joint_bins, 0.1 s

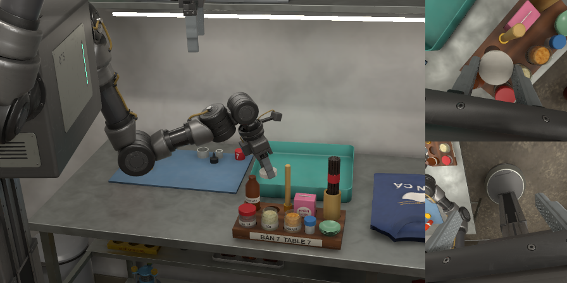R joints 157 -5 -119 99 -37 60 -154, 385 33 656, 0 0 -100, 0 -100 0, 110. L joints 11 6 11 102 7 -95 1, 523 389 167, 31 11 -95, 32 -95 0, 48. Torso joints 924. Base. Camera 531 -1203 1004, -9 90 -42, 100 8 -5

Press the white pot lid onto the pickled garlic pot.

128 128 128 128 128 128 128 255 127 127 119 124 127 131 132 89 128 128 128 128
